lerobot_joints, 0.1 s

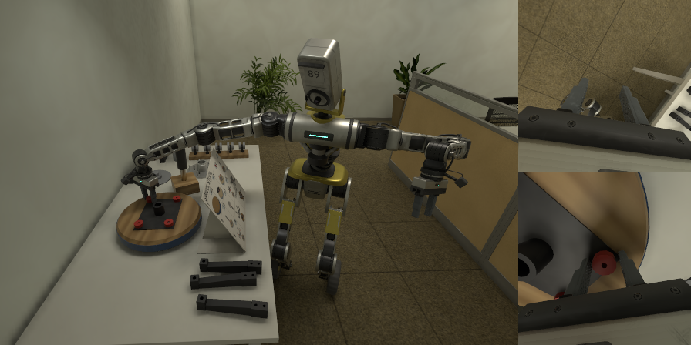R joints 68 70 -81 30 -83 78 -29, 361 -696 83, 0 0 -100, -22 -98 0, 45. L joints 109 101 -93 132 89 -90 -108, 320 390 254, 29 0 -96, 63 -75 19, 52. Torso joints 319. Base. Camera 1197 106 839, -82 -27 -51, -32 95 1
{"right_j1.pos": 67.8, "right_j2.pos": 70.3, "right_j3.pos": -80.8, "right_j4.pos": 30.4, "right_j5.pos": -83.3, "right_j6.pos": 77.7, "right_j7.pos": -28.6, "right_grip.pos": 41, "left_j1.pos": 109.4, "left_j2.pos": 101.5, "left_j3.pos": -92.8, "left_j4.pos": 131.9, "left_j5.pos": 89.4, "left_j6.pos": -90.3, "left_j7.pos": -108.4, "left_grip.pos": 47, "t1.pos": 319.1, "forward.pos": 0.0, "left.pos": 0.0, "turn_left.pos": 0.0}

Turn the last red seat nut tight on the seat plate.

{"right_j1.pos": 67.5, "right_j2.pos": 70.2, "right_j3.pos": -80.3, "right_j4.pos": 30.3, "right_j5.pos": -83.7, "right_j6.pos": 77.9, "right_j7.pos": -54.6, "right_grip.pos": 41, "left_j1.pos": 109.4, "left_j2.pos": 101.4, "left_j3.pos": -92.8, "left_j4.pos": 131.9, "left_j5.pos": 89.4, "left_j6.pos": -90.4, "left_j7.pos": -108.4, "left_grip.pos": 47, "t1.pos": 319.1, "forward.pos": -0.1, "left.pos": 0.0, "turn_left.pos": 0.0}
